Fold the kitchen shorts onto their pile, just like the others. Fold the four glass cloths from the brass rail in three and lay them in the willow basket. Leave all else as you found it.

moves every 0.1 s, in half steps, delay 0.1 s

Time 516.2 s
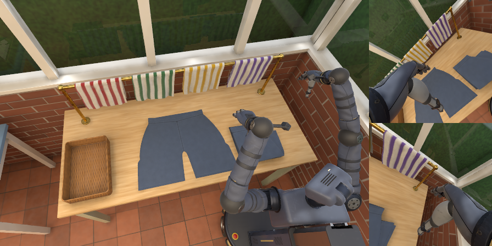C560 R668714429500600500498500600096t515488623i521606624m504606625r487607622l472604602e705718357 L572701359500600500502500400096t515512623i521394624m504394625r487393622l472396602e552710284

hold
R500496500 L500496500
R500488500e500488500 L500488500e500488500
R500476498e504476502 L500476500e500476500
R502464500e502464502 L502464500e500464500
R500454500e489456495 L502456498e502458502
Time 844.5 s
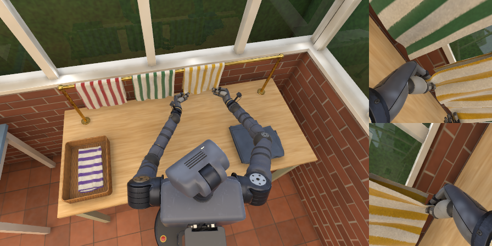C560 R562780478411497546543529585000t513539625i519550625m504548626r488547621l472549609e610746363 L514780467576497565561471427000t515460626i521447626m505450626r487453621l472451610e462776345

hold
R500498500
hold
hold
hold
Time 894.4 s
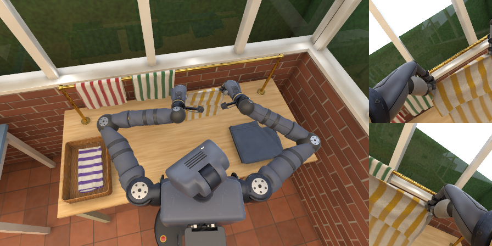C560 R558722429474582551486445582000t513545624i521547625m501551625r487547621l473549609e644708344 L506718418512582556507555417000t516460625i523449626m506450625r487453621l473451610e422704363

hold
hold
B500500502
B500500508
B500500517
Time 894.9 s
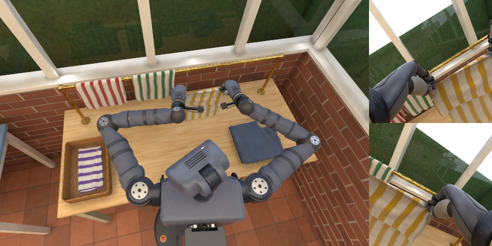C560 R557722429474582551486445582000t513545624i521547625m501551625r487547621l473549609e643708345 L505718418512582556508555417000t516460625i523449626m506450625r487453621l473451610e421704363

B500500526
L496498500500498500500 B500500533
R498500502 B500500539
L496498498 B500500546
B500500553
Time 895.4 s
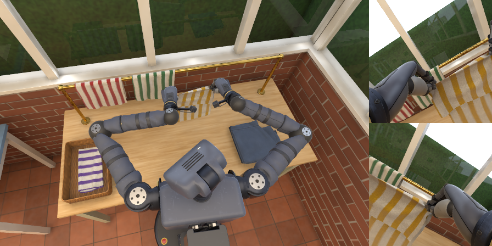C560 R540722432469582547477445580000t513545624i521547625m501551625r487547621l473549609e633708360 L490718416505582557517555418000t516460625i523449626m506450625r487453621l473451610e411704349

B500500559
R498500500 B500500563
L496500498 B500500568
B500500573
B500500577
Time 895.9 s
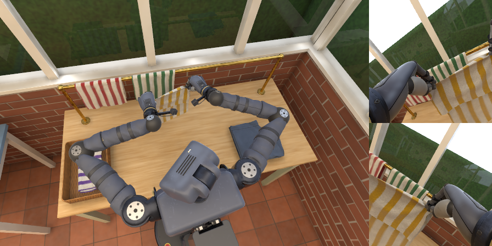C560 R499722432457582538457445571000t513545624i521547625m501550625r487547621l473549609e610708385 L455718403490582556538555426000t516460625i523449626m506450625r487453621l473451610e397704320

B500500580
B500500582
B500500583
R500500502 L498498498 B500500584
B500500585
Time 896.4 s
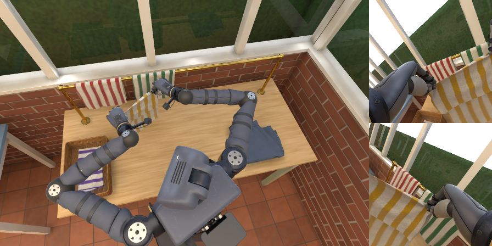C560 R453722418448582523437445555000t513545623i521547625m501550625r487547621l473549609e573708407 L420718377474582550559555440000t516459625i523449626m506450625r487453621l473451610e390704281

B500500585
B500500584
B500500582
Rm504488494 B500500579
R502500500500500502500t507529483 B500500575
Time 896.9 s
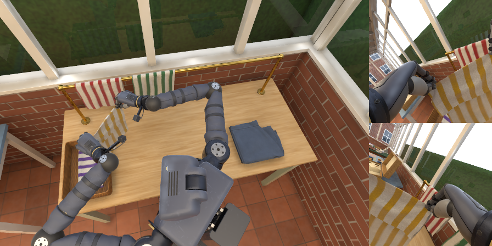C560 R413722390444582506423445533000t513548623i521547625m503552626r487547621l473549609e530708416 L394718341460582540574555461000t516459625i523449626m506451625r487453621l473451610e395704240

B500500571
R502500500 B500500567
Rt507528484 L502500502 B500500562
B500500556
B500500550
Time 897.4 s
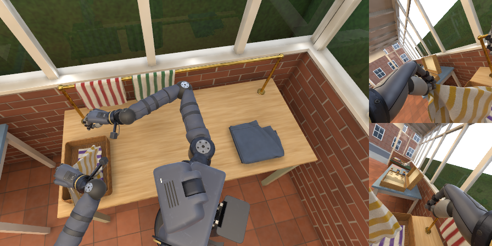C560 R390722364443582494418444515000t513549622i521547624m509554628r487547621l473549609e497708415 L383718311452582530581555479000t516459625i523449626m506451625r487453621l473451610e407704211

R502500502t503499501i499501500m495495497r500504500l500504500 B500500543
Rt503500500m495494496 L502498502 B500500536
Rt504509497i499495498m497492495 B500500529
Rt505513494i499491496m500491495 B500500522
Rt505510495i500493497m500493496 L500500502 B500500514
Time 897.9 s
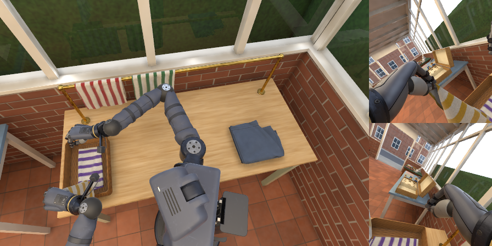C560 R379722344445582485417444503000t511549622i521548625m504554627r487551621l473552609e480708411 L379718290448582523583555491000t516459625i523449626m506451625r487453621l473451610e416704197

R502500504t504502499i500498499m500495497 L500500504 B500500507
Rt503499500i501500500m500496498
Rt503497501i500502501m500497499
Ri501501501
Rt502498500
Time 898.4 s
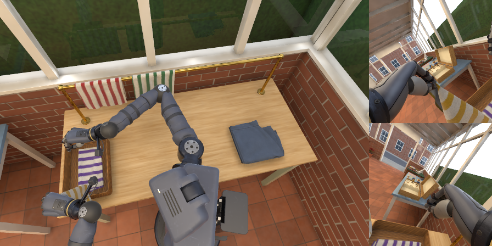C560 R379722342445582484417444502000t512547622i522550625m503553627r487551621l473553609e478708410 L379718289447582522583555492000t516459625i523449626m506451625r487453621l473451610e417704196

Rt502497501i500501501m501498499
hold
Rt502499500i500501500
Rm500498498
hold
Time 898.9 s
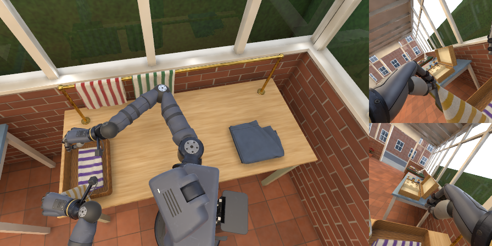C560 R379722342445582484417444502000t512546621i522549625m503553627r487551621l473553609e478708410 L379718289447582522583555492000t516459625i523449626m506451625r487453621l473451610e417704196

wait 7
Rt501499500
hold
Ri501501500
Ri501501501
hold
Rt501499501
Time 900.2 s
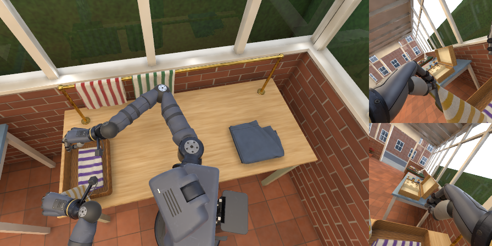C560 R379722342445582484417444502000t512546621i523550626m503553626r487551621l473553609e478708410 L379718289447582522583555492000t516459625i523449626m506451625r487453621l473451610e417704196

hold
Rm501498499
hold
Ri499499500
Rm500497499
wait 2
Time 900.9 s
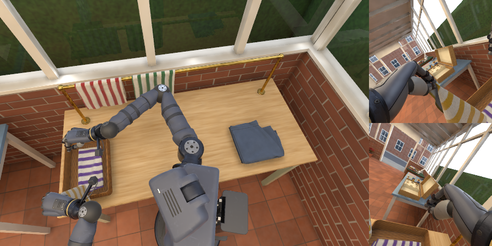C560 R379722342445582484417444502000t512545622i523550625m503552626r487551621l473553609e478708410 L379718289447582522583555492000t516459625i523449626m506451625r487453621l473451610e417704196

hold
hold
hold
hold
hold
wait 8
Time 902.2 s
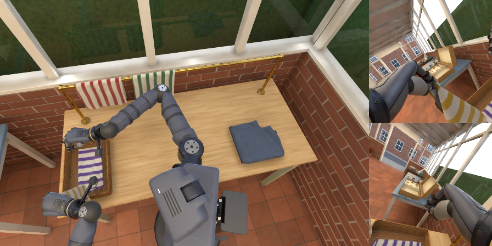C560 R379722342445582484417444502000t512545622i523550625m503552626r487551621l473553609e478708410 L379718289447582522583555492000t516459625i523449626m506451625r487453621l473451610e417704196

hold
hold
hold
hold
hold
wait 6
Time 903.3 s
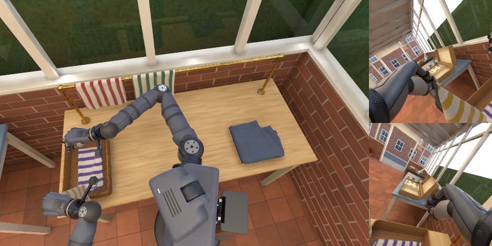C560 R379722342445582484417444502000t512545622i523550625m503552626r487551621l473553609e478708410 L379718289447582522583555492000t516459625i523449626m506451625r487453621l473451610e417704196

hold
Ri500501500
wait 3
Ri501502501
hold
hold
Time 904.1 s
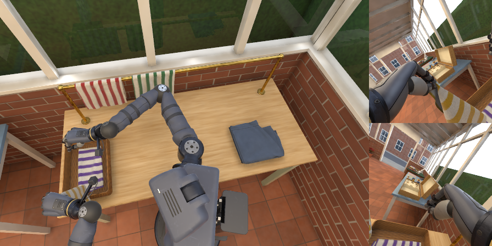C560 R379722342445582484417444502000t512545622i523550626m503552626r487551621l473553609e478708410 L379718289447582522583555492000t516459625i523449626m506451625r487453621l473451610e417704196

Rt500499500
hold
hold
hold
Ri500499500
hold
Ri499499500
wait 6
Rt500501500
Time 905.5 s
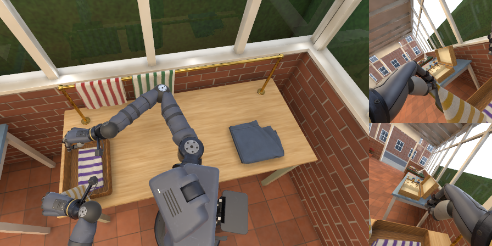C560 R379722342445582484417444502000t512545622i522549625m503552626r487551621l473553609e478708410 L379718289447582522583555492000t516459625i523449626m506451625r487453621l473451610e417704196

hold
hold
hold
hold
hold
hold
hold
hold
hold
hold
hold
hold
hold
Rt501500500
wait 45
Rm501497499
Ri501501500m501498499
R500506498498500500500t500492501i501508502m500505500r500507501l498507501
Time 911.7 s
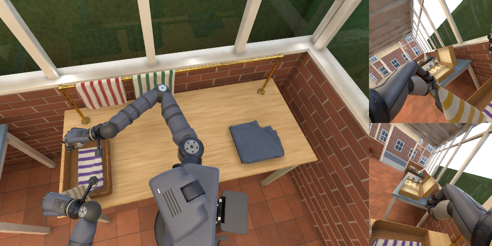C560 R379722342445582484417444502000t512544622i523549625m504552626r487551622l473553609e478708410 L379718289447582522583555492000t516459625i523449626m506451625r487453621l473451610e417704196

R500514496494500499500t500475502i502522503m500517501r500519502l498522502
R497524494488500497500t500465501i501536502m500527500r499529501l499528501
R495532495484500498500t501470500i501529500m501526499r501523499l500523500
R495540491479502496500i499518498l501513498
R497546488477502497500t501493500i498508497m500509499r501508499l502508498
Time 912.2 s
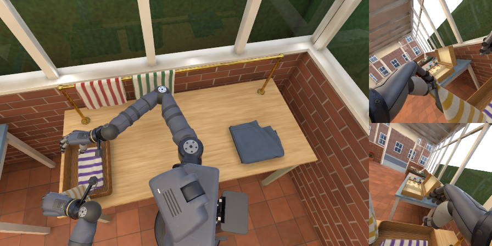C560 R378730340447580473416447511060t513508623i523583627m504582626r488581622l471584610e478713410 L379718289447582522583555492000t516459625i523449626m506451625r487453621l473451610e417704196

R496548486477500497500t501498501
R498548484477500497500t501500501
R498546482475502497500i499500500r500502500
R498546482475502497500t501501500
R498544482475500497500e500528496
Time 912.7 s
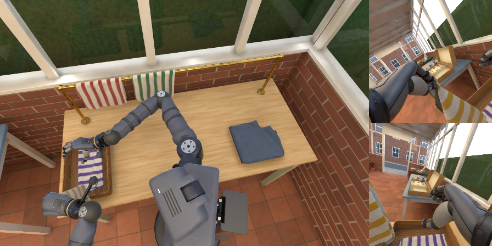C560 R377741335448575458414453521063t514507624i521586626m504585625r488586622l473588609e478722409 L379718289447582522583555492000t516459625i523449626m506451625r487453621l473451610e417704196

R498542482477500497500
R500542482477500495500
R502544480475500495500t501501501
R501542478475498497500
R501542478477498497500
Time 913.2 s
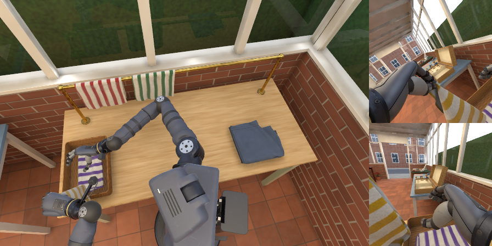C560 R377753330452566442413462530062t515508625i521585626m504585625r488586622l473588609e478732408 L379718289447582522583555492000t516459625i523449626m506451625r487453621l473451610e417704196

R501540476477498497500
R501540472477498497500
R501536474478498499500
R503530477482498498500
R504522483486498498500
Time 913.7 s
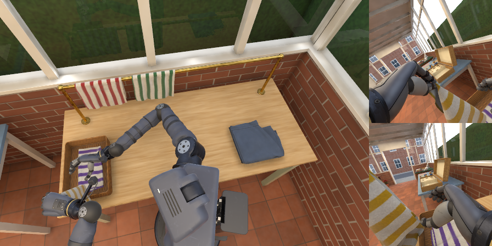C560 R378763322455553429411471535062t515509625i521585626m504585625r488586622l473588609e479743404 L379718289447582522583555492000t516459625i523449626m506451625r487453621l473451610e417704196

R503514488490498499500e501516492
R501510494e500506496
R500504498498500500500
hold
hold
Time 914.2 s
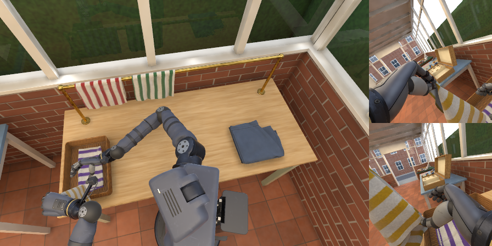C560 R378764321455551426411473536062t515509625i521585626m504585625r488586622l473588609e479746403 L379718289447582522583555492000t516459625i523449626m506451625r487453621l473451610e417704196

hold
hold
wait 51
R503500492t500503500i500497500m500495500r500495500l500495500
R504502483
R505504477i500497500m500495500r500495500
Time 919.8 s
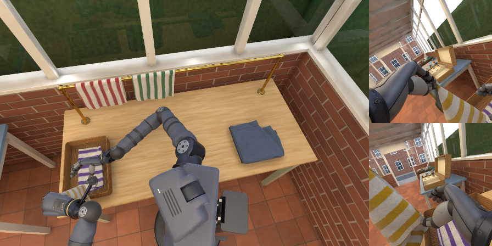C560 R378765319455551426411473536057t515510625i521583626m504582626r488582622l473583609e479746402 L379718289447582522583555492000t516459625i523449626m506451625r487453621l473451610e417704196

R507504473t500503500i500496500m500495500r500495500l500496500
R507504471i500496500m500495500r500495500l500496500
R507504473t500503500i500495500m500495500r500495500l500496500
R507506475t500503500i500494500m500495500r500495500l500496500
R505504475t500504500i500494500m500495500r500495500l500496500
